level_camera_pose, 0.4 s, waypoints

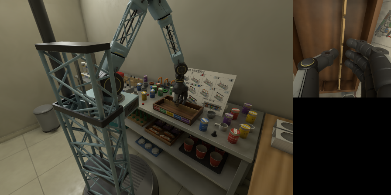R 230 508 883, 5 100 8, 66 -10 75, 16, tips 0 -21 176, 30 19 178, 0 18 178, -30 19 178. Base. Camera 1367, -1 46 89, 100 3 0
R557627471505600508566490575016t500500500i500500500m500500500r500500500 B500500500

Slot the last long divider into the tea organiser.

R550612482506600508566490575017t500499500
